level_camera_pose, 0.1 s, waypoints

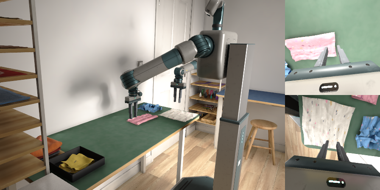R 317 508 1886, 0 100 -1, -81 0 59, 34. L -59 565 1612, 2 100 2, -65 3 -76, 39. Base. Camera 1396, 1 24 97, 100 -2 0
R579627722500600499419500559034 L485641653502600502435503424039 B500500500

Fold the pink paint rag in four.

R579627721499600500419499559034 L485644653502600502434503425039 B500499500
